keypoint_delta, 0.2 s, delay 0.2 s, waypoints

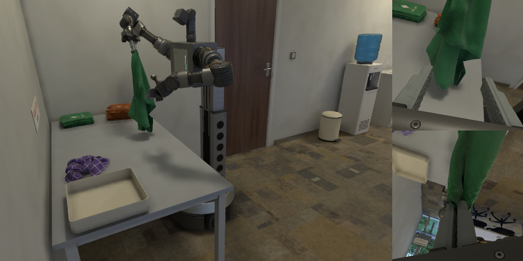R -383 106 1682, 26 79 -55, 56 34 76, 3. L -256 349 1478, -44 38 81, 88 0 48, 66. Base. Camera 1454, -1 36 93, 100 2 0

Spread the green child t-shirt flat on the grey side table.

R504496494497509511484509507 L500499500 B500500500
